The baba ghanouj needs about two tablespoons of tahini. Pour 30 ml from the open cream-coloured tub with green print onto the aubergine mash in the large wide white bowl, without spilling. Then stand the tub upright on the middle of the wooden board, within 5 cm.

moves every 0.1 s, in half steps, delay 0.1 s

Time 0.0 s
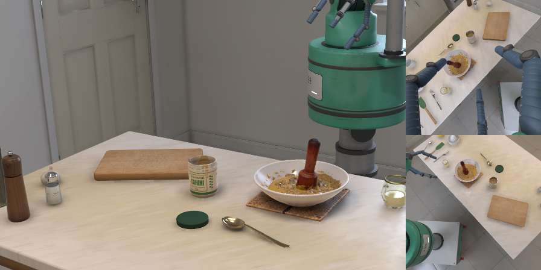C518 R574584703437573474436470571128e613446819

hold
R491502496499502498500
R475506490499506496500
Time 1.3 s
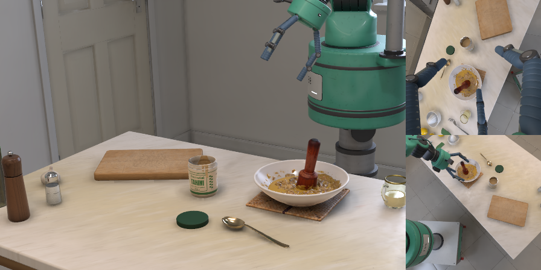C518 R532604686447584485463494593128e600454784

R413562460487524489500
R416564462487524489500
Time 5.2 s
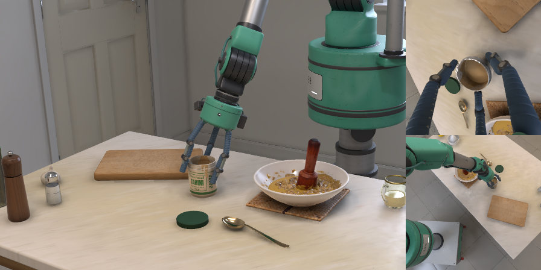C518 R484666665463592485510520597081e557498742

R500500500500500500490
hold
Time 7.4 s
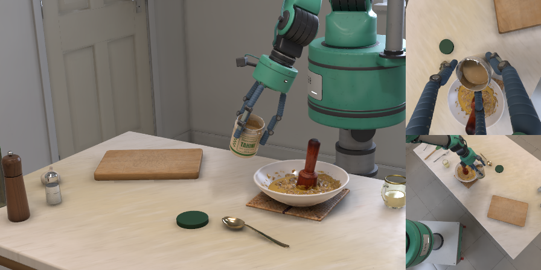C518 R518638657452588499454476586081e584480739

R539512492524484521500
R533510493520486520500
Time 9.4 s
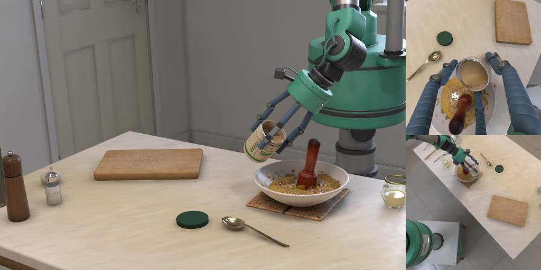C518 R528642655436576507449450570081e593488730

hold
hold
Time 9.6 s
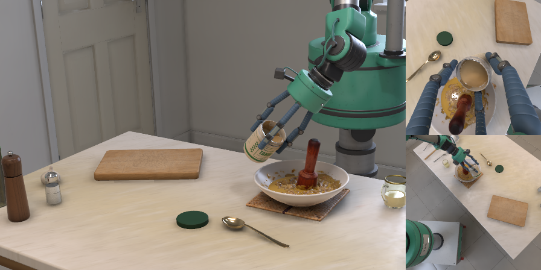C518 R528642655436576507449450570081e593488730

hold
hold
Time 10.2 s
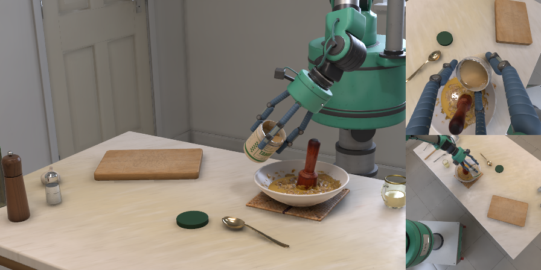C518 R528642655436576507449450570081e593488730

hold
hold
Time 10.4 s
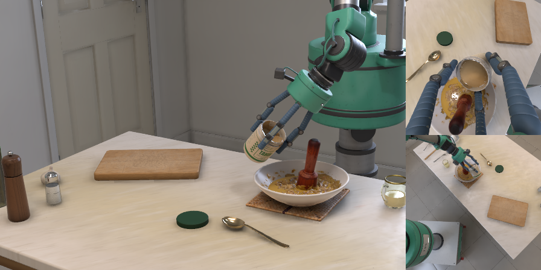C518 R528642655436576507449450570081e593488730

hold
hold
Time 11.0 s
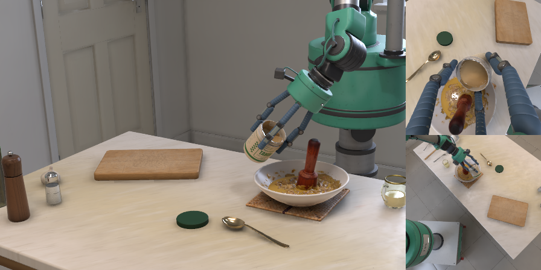C518 R528642655436576507449450570081e593488730

R500494500506500507500
R502494499509500510500
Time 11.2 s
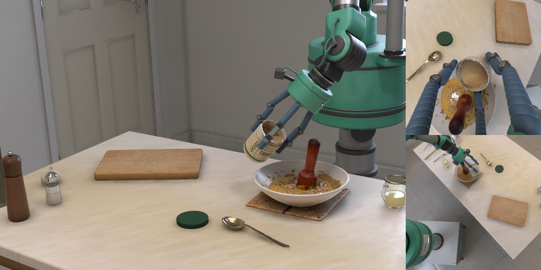C518 R527642655435575508450449570081e593488729

R502492499512500513500
R502490499514500515500
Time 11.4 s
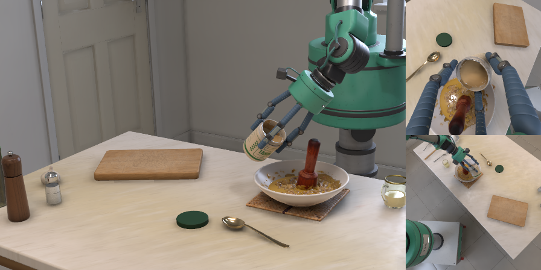C518 R527641655432573511452445568081e594490727

R502490499515500517500
R500490500515500517500
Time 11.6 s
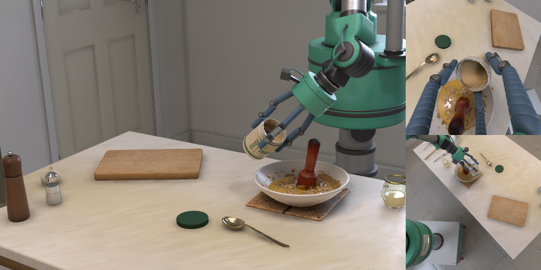C518 R528640655428568514455439565081e596493725

R502490499514500515500
R502492499511500512500
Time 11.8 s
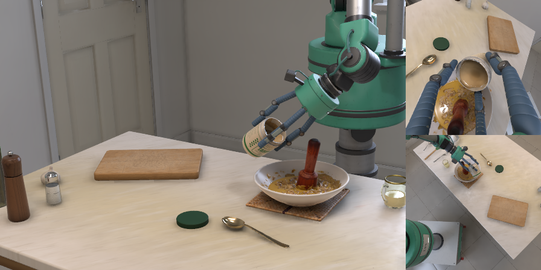C518 R528639655424563518459433562081e597495722

R501494498506500507500
R500498500503500503500
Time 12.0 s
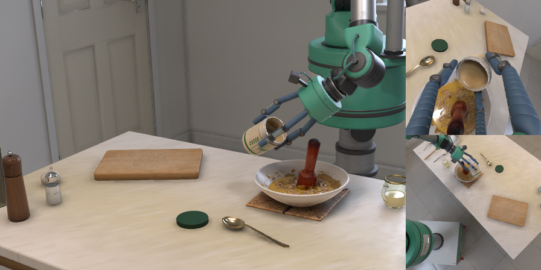C518 R528639655422560520461429559081e598497721

hold
R501498502
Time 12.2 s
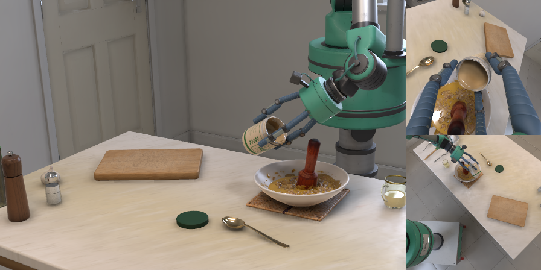C518 R528639655422559520461429559081e598497721

hold
hold
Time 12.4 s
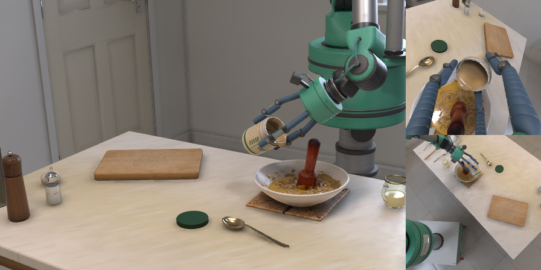C518 R528639655422559520461429559081e598497721

hold
hold
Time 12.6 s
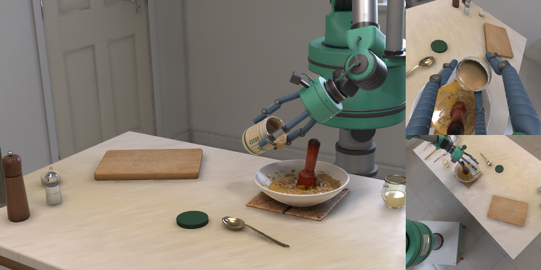C518 R528639655422559520461429559081e598497721

hold
hold
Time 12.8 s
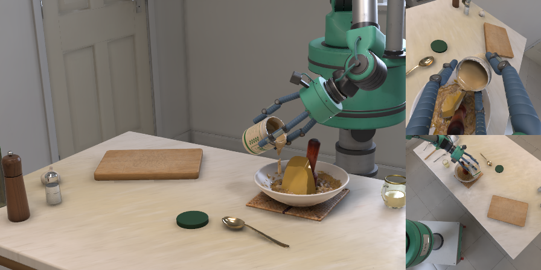C518 R528639655422559520461429559081e598497721

hold
hold
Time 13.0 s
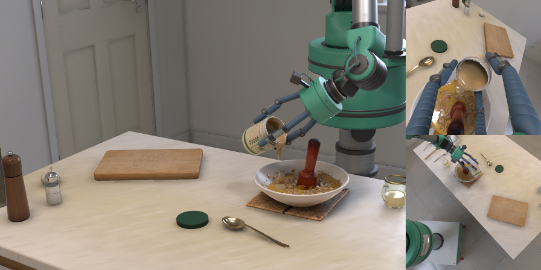C518 R528639655422559520461429559081e598497721

hold
hold
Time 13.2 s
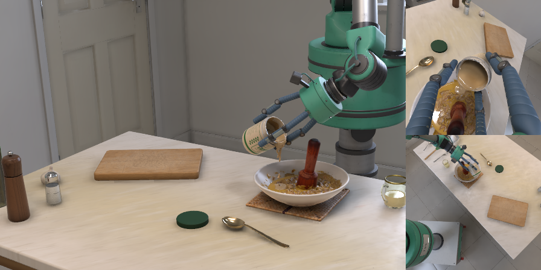C518 R528639655422559520461429559081e598497721

hold
hold
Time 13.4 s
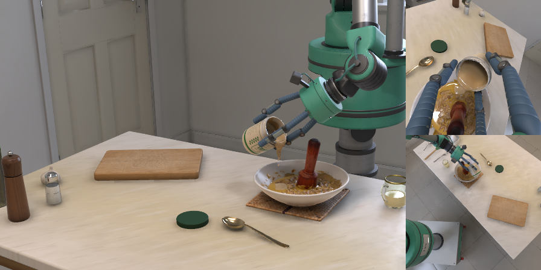C518 R528639655422559520461429559081e598497721

hold
hold
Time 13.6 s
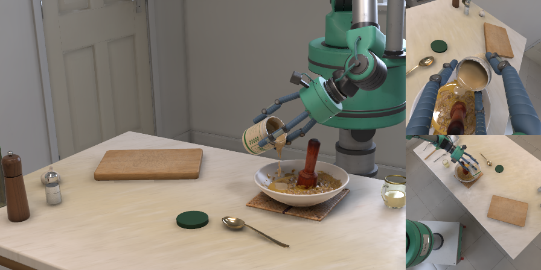C518 R528639655422559520461429559081e598497721

hold
hold
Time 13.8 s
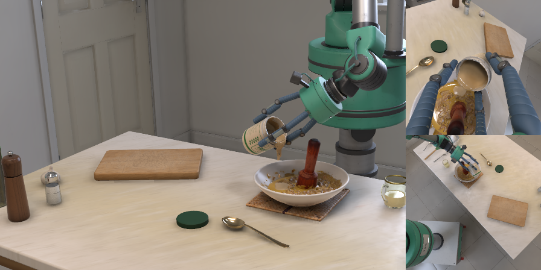C518 R528639655422559520461429559081e598497721

hold
hold
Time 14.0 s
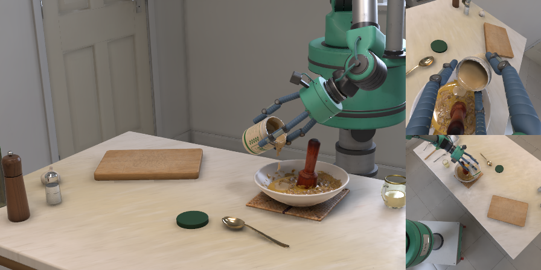C518 R528639655422559520461429559081e598497721

hold
hold
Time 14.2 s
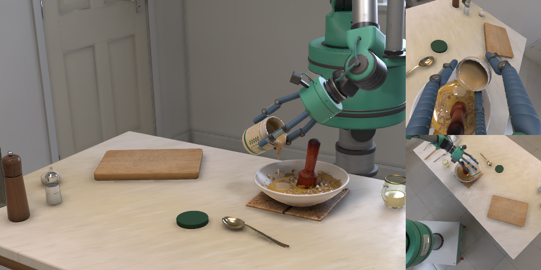C518 R528639655422559520461429559081e598497721

hold
hold
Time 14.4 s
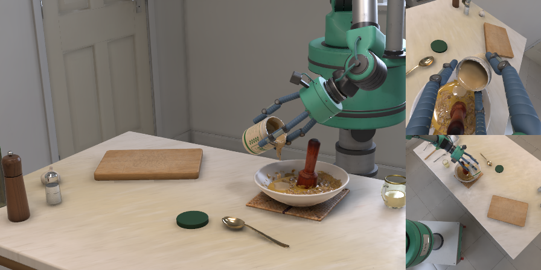C518 R528639655422559520461429559081e598497721

hold
hold
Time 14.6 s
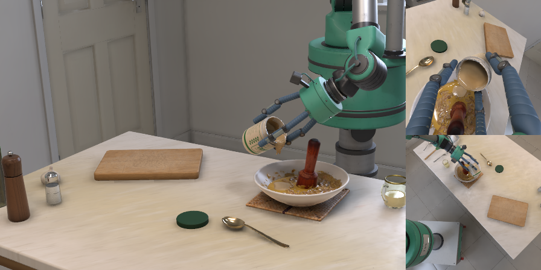C518 R528639655422559520461429559081e598497721

hold
hold
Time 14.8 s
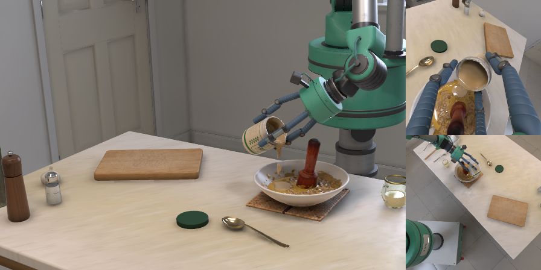C518 R528639655422559520461429559081e598497721

hold
hold
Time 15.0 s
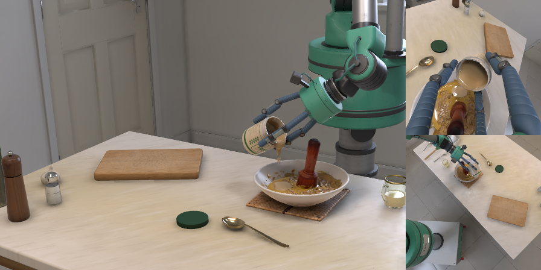C518 R528639655422559520461429559081e598497721

hold
hold
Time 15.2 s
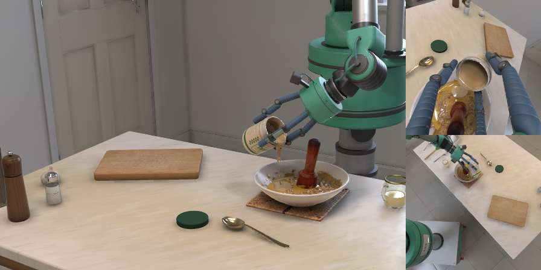C518 R528639655422559520461429559081e598497721

hold
hold
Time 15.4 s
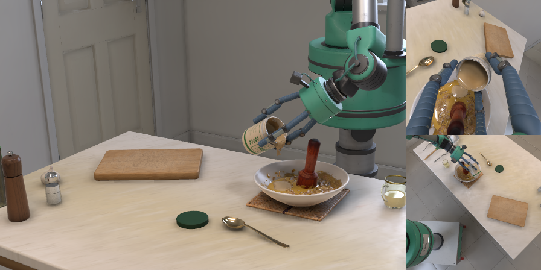C518 R528639655422559520461429559081e598497721

hold
hold
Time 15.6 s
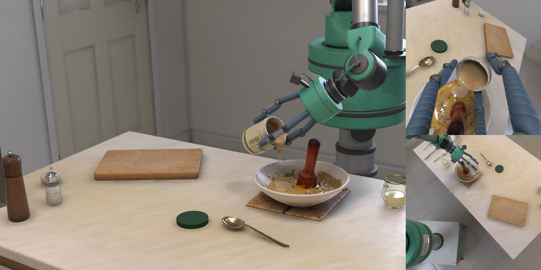C518 R528639655422559520461429559081e598497721

hold
hold
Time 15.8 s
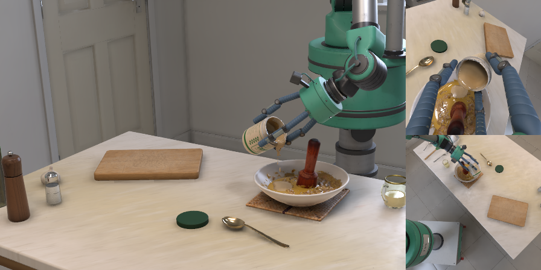C518 R528639655422559520461429559081e598497721

hold
hold
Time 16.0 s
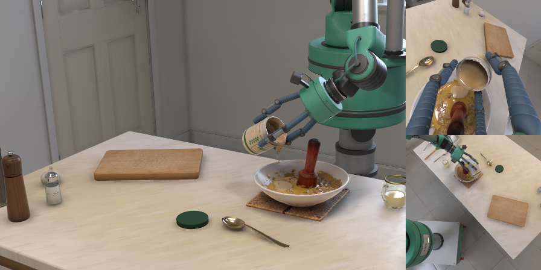C518 R528639655422559520461429559081e598497721

hold
hold
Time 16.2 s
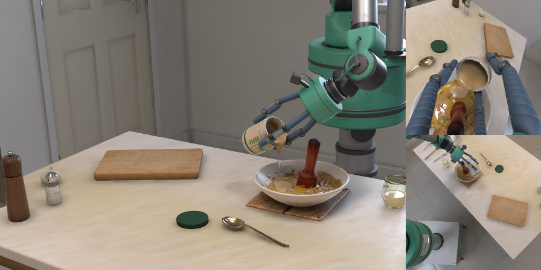C518 R528639655422559520461429559081e598497721

hold
hold
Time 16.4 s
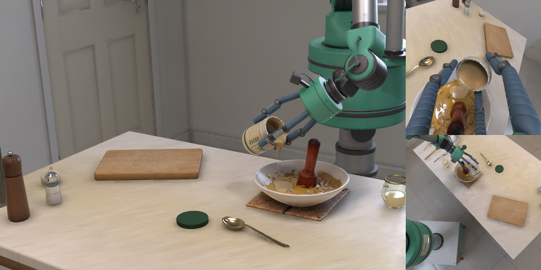C518 R528639655422559520461429559081e598497721

hold
hold
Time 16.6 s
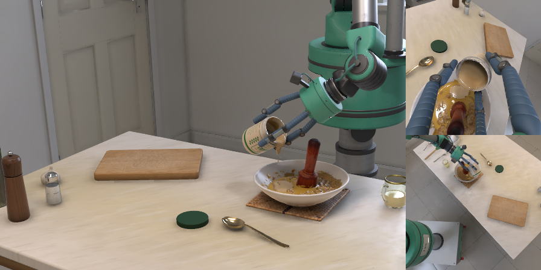C518 R528639655422559520461429559081e598497721

hold
hold
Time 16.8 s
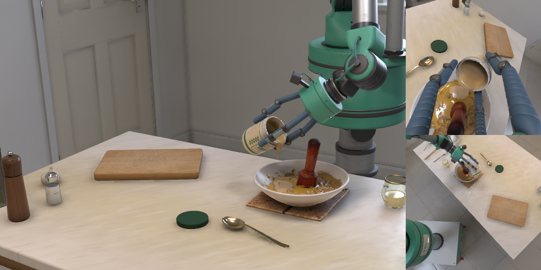C518 R528639655422559520461429559081e598497721

hold
hold
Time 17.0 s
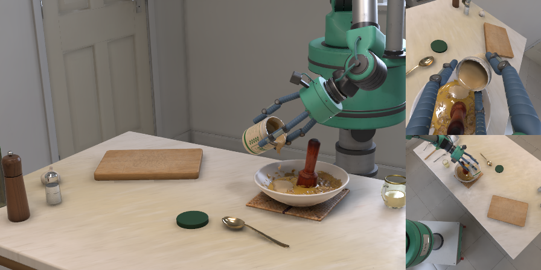C518 R528639655422559520461429559081e598497721

hold
hold
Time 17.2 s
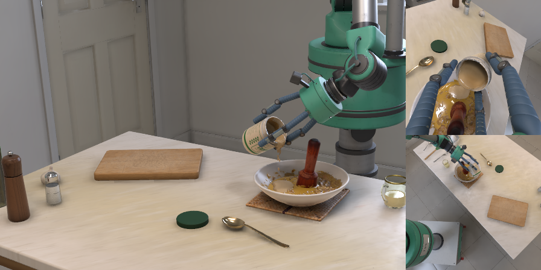C518 R528639655422559520461429559081e598497721

hold
hold
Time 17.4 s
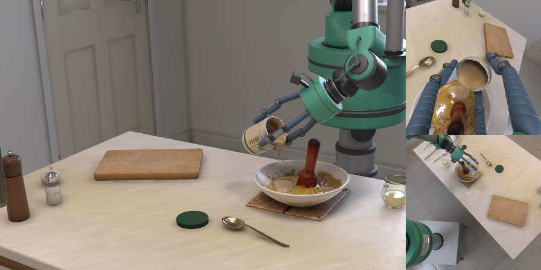C518 R528639655422559520461429559081e598497721

hold
hold
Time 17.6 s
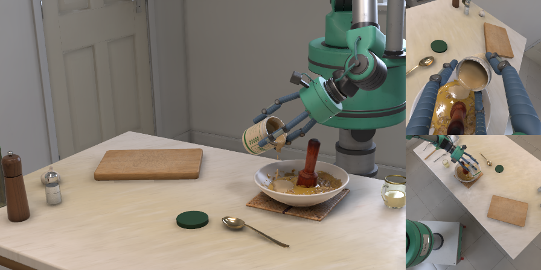C518 R528639655422559520461429559081e598497721

hold
hold
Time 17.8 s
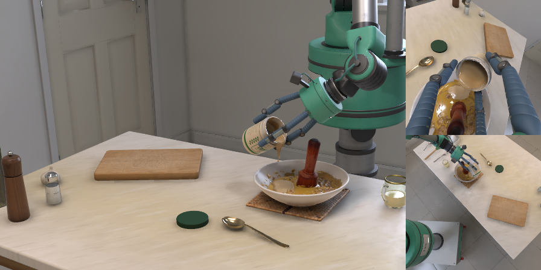C518 R528639655422559520461429559081e598497721

hold
hold
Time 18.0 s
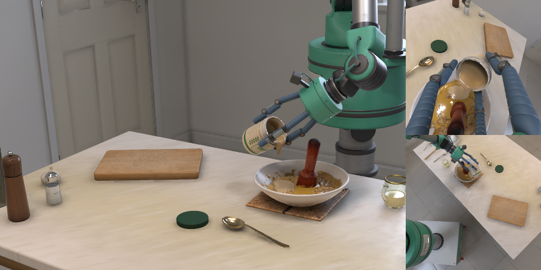C518 R528639655422559520461429559081e598497721

hold
hold
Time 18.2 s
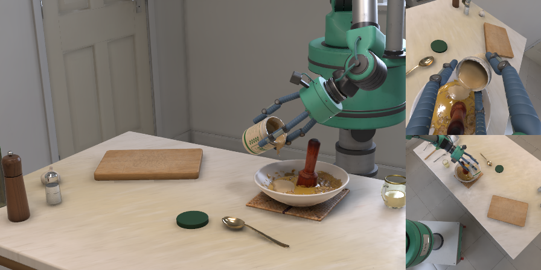C518 R528639655422559520461429559081e598497721

R500500500495500495500
R500502500491500490500
